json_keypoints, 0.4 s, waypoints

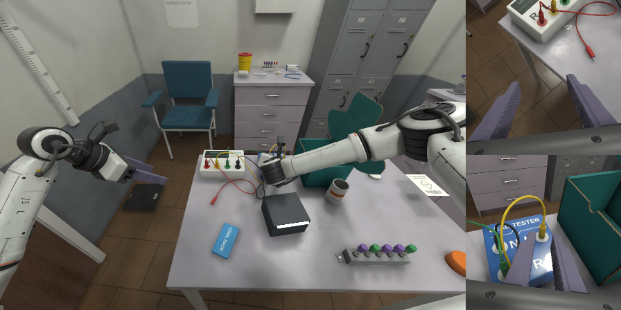R 598 -355 94, 65 -55 -52, -67 -74 -4, 24. L 576 120 163, 34 -48 -81, -82 -57 0, 70. Base. Camera 152 -22 559, 74 -20 -65, -26 -96 0
{"right": {"points": [520.5, -288.6, 156.6, 612.7, -338.9, 94.5, 583.5, -371.3, 92.8]}, "left": {"points": [535.6, 177.5, 259.9, 539.4, 93.9, 162.9, 612.9, 145.4, 162.9]}, "base": [0.0, 0.0, 0.000]}

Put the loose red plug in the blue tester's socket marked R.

{"right": {"points": [509.8, -236.0, 239.2, 589.1, -257.1, 149.0, 559.0, -287.5, 140.2]}, "left": {"points": [535.5, 177.5, 259.8, 539.4, 94.0, 162.7, 612.8, 145.4, 162.8]}, "base": [0.1, -0.1, 0.000]}
